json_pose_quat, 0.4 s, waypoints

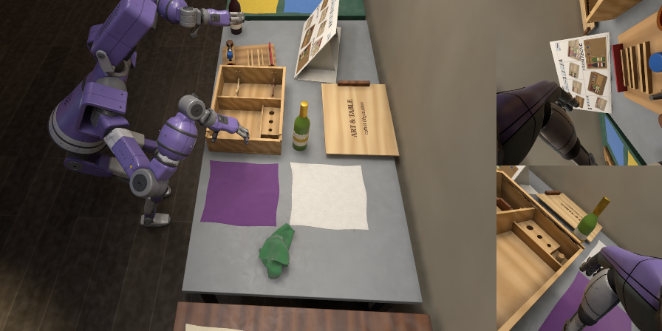R 515 -290 151, 0 0 -100, 100 0 0, 96, tips 15 -12 123, 21 106 124, 4 106 125, -13 107 122. L 576 362 197, 49 75 -44, -86 50 -10, 96, tips 15 10 124, 21 -103 125, 4 -104 125, -12 -105 122. Base. Camera 541 -1133 1202, 2 56 -83, 99 -10 -4
{"right": {"position": [0.515, -0.290, 0.151], "rotation": [0.000, 0.707, 0.707, 0.001], "gripper": 0.096, "thumb": [0.015, -0.012, 0.123], "index": [0.021, 0.106, 0.124], "middle": [0.004, 0.106, 0.125], "ring": [-0.013, 0.107, 0.122]}, "left": {"position": [0.576, 0.362, 0.197], "rotation": [0.480, -0.446, 0.721, 0.226], "gripper": 0.096, "thumb": [0.015, 0.010, 0.124], "index": [0.021, -0.103, 0.125], "middle": [0.004, -0.104, 0.125], "ring": [-0.012, -0.105, 0.122]}, "base": [0.000, 0.000, 0.000]}

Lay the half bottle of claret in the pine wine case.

{"right": {"position": [0.514, -0.290, 0.151], "rotation": [0.001, 0.707, 0.707, 0.000]}, "left": {"position": [0.561, 0.475, 0.161], "rotation": [0.574, -0.367, 0.661, 0.316], "thumb": [0.015, 0.011, 0.124], "index": [0.021, -0.104, 0.125], "middle": [0.004, -0.103, 0.125]}}
